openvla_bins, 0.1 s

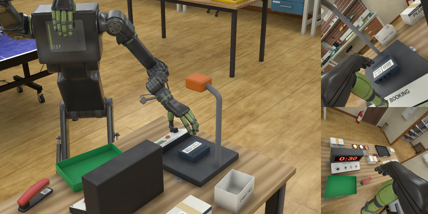R -328 -286 1585, 4 89 45, 4 45 -89, 96, tips 15 -12 123, 21 106 124, 4 106 125, -13 107 122, -28 104 102. L 88 101 1792, 24 92 31, -70 -6 71, 96, tips 15 12 123, 21 -106 124, 4 -106 125, -13 -107 121, -27 -101 104. Camera 1748, -4 -89 -45

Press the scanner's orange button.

128 128 128 128 128 128 255 128 128 128 128 128 128 128 128 128 128 128 128 128 128 128 122 126 136 121 131 125 255 128 128 128 128 128 128 128 128 128 128 128 128 128 128 128
